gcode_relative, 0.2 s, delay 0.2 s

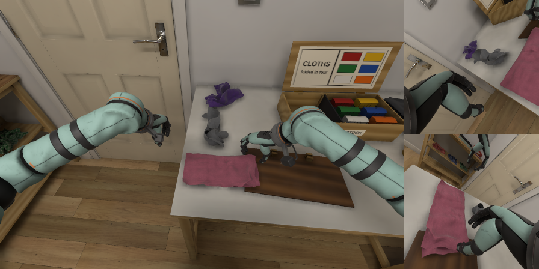R 522 -114 90, -1 0 -100, 57 82 0, 45, tips 13 10 104, 18 68 105, 4 68 105. L 544 171 122, 0 0 -100, -97 24 1, 30, tips 13 -18 104, 18 -60 105, 3 -61 105. Base. Head 5 38. Camera 159 7 563, 68 7 -73, 9 -100 -1

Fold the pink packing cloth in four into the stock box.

T1 G91 G1 X-1.6 Y18.9 Z-5.3 A-0.1 B0.1 C6.7 S45.1
T2 G91 G1 X0.0 Y0.0 Z0.0 A0.0 B0.0 C0.0 S29.9
